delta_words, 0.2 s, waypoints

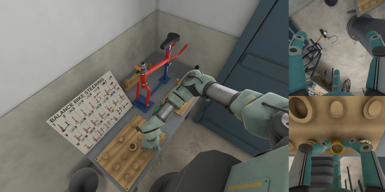R 9 862 246, 0 100 -1, 93 0 36, 30, tips 0 -23 146, 20 11 146, -20 12 145. L -306 304 -158, 0 100 0, 57 0 82, 142, tips 0 82 147, 71 -41 147, -71 -41 147. Base. Camera 897, -3 82 57, 100 3 0

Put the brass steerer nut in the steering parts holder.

R down 3 tipaway 0 close 15t500522489i473483483m527484483 L tipaway 0 B500500500
